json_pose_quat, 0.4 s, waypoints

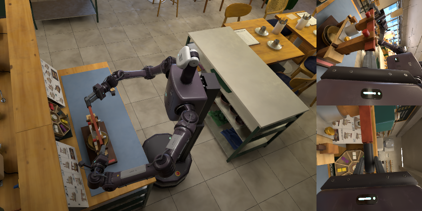R 639 -70 315, 75 64 -16, 17 4 98, 30. L 547 269 313, -20 -95 -25, -48 -13 87, 0. Base. Camera 481 858 1490, -20 -58 -79, -98 15 13
{"right": {"position": [0.639, -0.070, 0.315], "rotation": [0.249, 0.346, 0.677, 0.600], "gripper": 0.030}, "left": {"position": [0.547, 0.269, 0.313], "rotation": [0.608, 0.747, -0.259, 0.079], "gripper": 0.000}, "base": [0.000, 0.000, 0.000]}

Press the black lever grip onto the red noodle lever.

{"right": {"position": [0.633, -0.059, 0.315], "rotation": [0.249, 0.346, 0.677, 0.601], "gripper": 0.000}, "left": {"position": [0.549, 0.263, 0.313]}}
